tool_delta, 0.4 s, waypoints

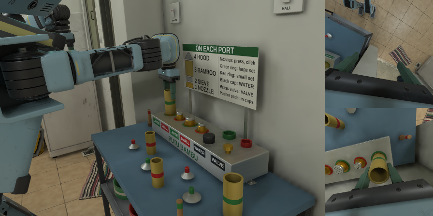R 14 291 1094, 0 100 0, -46 0 89, 47. L -450 117 1199, 0 100 1, -66 -1 75, 110. Base. Camera 463, -2 30 95, 100 7 0

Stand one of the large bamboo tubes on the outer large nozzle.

R500500501500500500515 L500500500 B500500500
